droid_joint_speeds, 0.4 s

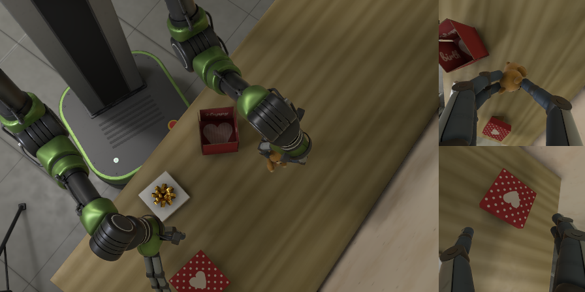R joints -6 16 97 29 -103 48, 646 -107 107, 62 6 -79, 60 -68 42, 126, tips 0 -75 145, 12 74 146, -12 74 147. L joints 0 19 109 -18 -98 -154, 574 248 171, -8 -6 -99, 83 55 -10, 29, tips 0 23 145, 12 -23 147, -12 -23 147. Torso joints 618. Base. Camera 715 -26 1281, -21 14 -97, 54 84 1

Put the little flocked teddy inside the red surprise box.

[0.02, 0.20, -0.22, 0.28, 0.17, 0.69, 0.00, 0.000, 0.000, 0.000, 0.000, 0.000, 0.000, 0.000, 0.000, 0.000, -0.18, -0.28, 0.59, 0.02, -0.28, -0.16, 0.88, 0.000, 0.000, 0.000, 0.000, 0.000, 0.000, 0.000, 0.000, 0.000, 0.000, 0.000, 0.000, 0.000]
